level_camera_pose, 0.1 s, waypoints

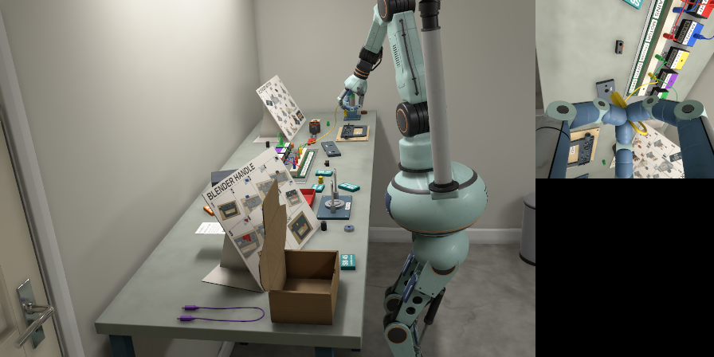R 274 532 2204, -41 90 17, -79 -44 44, 2, tips 0 -6 130, 9 4 132, -9 4 132. Base. Camera 1629, -3 34 94, 100 9 0
R569633801459590517421456544002t500500500i500500500m500500500 B500500500

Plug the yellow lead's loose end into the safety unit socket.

R563627801462591519425458551000t500503498i491496493m509496494
